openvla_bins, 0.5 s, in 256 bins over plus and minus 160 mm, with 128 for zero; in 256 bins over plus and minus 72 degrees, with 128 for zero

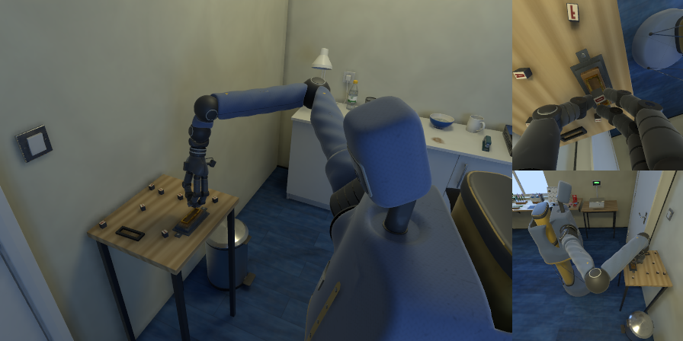R -238 113 1248, -15 96 26, 65 29 -71, 7, tips 0 -16 176, 15 18 179, -15 8 176. Base. Camera 1658, 2 -84 -54

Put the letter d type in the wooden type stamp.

129 135 135 125 128 126 0 128 128 128 128 128 128 128 128 128 128 128 128
